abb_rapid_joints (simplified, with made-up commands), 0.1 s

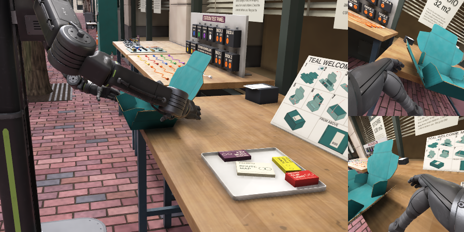R joints 15 62 -41 78 144 -48 -45, 449 -298 900, -17 76 -63, 95 30 11, 81, tips 13 -18 99, 18 97 99, 3 98 101, -10 98 97, -24 96 80. L joints -34 59 -36 108 63 30 43, 273 204 841, 33 -85 -41, -93 -37 1, 81, tips 13 18 99, 18 -96 100, 3 -97 101, -11 -97 98, -24 -94 81. Torso joints 823. Base. Camera 156 -1387 1236, 24 93 -29, 97 -25 1
T_ROB_R: MoveAbsJ [15.2,62.2,-41.0,77.7,144.0,-47.8,-44.8], v10, fine, tool0;
T_ROB_R: g_MoveTo 80.6;
T_ROB_R: Set_thumb [12.6,-18.4,98.8];
T_ROB_R: Set_index [18.1,97.4,99.1];
T_ROB_R: Set_middle [3.4,98.0,100.8];
T_ROB_R: Set_ring [-10.5,98.5,97.1];
T_ROB_R: Set_little [-23.9,95.9,79.8];
T_ROB_L: MoveAbsJ [-34.2,58.6,-35.8,108.3,63.2,30.1,43.4], v10, fine, tool0;
T_ROB_L: g_MoveTo 80.6;
T_ROB_L: Set_thumb [12.6,18.0,99.1];
T_ROB_L: Set_index [17.7,-96.4,100.0];
T_ROB_L: Set_middle [3.3,-96.9,101.4];
T_ROB_L: Set_ring [-10.8,-97.2,98.2];
T_ROB_L: Set_little [-23.7,-94.4,81.1];
Set_torso [822.6];
Set_base [0.0,0.0,0.0];

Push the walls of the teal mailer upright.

T_ROB_R: MoveAbsJ [10.9,61.0,-38.1,80.9,143.1,-37.3,-36.6], v200, fine, tool0;
T_ROB_R: Set_thumb [12.7,-18.7,98.6];
T_ROB_R: Set_index [18.2,97.4,99.2];
T_ROB_R: Set_middle [3.4,98.2,101.0];
T_ROB_R: Set_ring [-10.5,98.1,97.5];
T_ROB_R: Set_little [-23.9,95.9,80.0];
T_ROB_L: MoveAbsJ [-35.0,56.3,-33.9,109.5,68.0,29.0,43.8], v100, fine, tool0;
T_ROB_L: Set_thumb [12.6,18.7,99.0];
T_ROB_L: Set_index [17.8,-96.6,99.9];
T_ROB_L: Set_middle [3.3,-97.1,101.4];
T_ROB_L: Set_ring [-10.9,-97.2,98.2];
T_ROB_L: Set_little [-23.8,-94.6,81.3];
